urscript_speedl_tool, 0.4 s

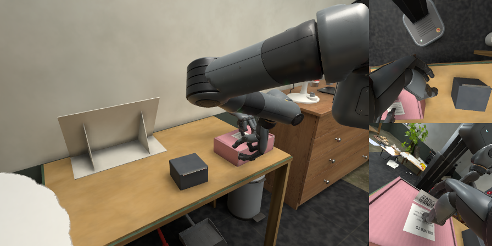R 269 484 927, 13 97 -21, 50 -25 -83, 46, tips 17 19 123, 27 81 125, 6 82 125, -13 41 65. L 188 450 728, -76 55 34, -51 -83 22, 28, tips 17 -24 124, 26 -69 125, 6 -69 124, -13 -40 67. Base. Camera 592, -1 41 91, 100 3 0

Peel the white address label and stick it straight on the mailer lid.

speedl(in_tool([-0.001, 0.015, -0.016, 0.00, 0.01, -0.02]), a=5) # right
rq_move(116) # right
set_thumb([0.001, -0.002, 0.000]) # right
set_index([0.000, 0.001, 0.000]) # right
set_middle([0.000, -0.002, 0.000]) # right
set_ring([0.000, 0.002, 0.005]) # right
speedl(in_tool([0.000, 0.000, 0.000, 0.00, 0.00, 0.00]), a=5) # left
rq_move(180) # left
set_thumb([0.000, 0.000, 0.000]) # left
set_index([0.000, 0.000, 0.000]) # left
set_middle([0.000, 0.000, 0.000]) # left
set_ring([0.000, 0.000, 0.000]) # left
set_base([0.000, 0.000, 0.000])
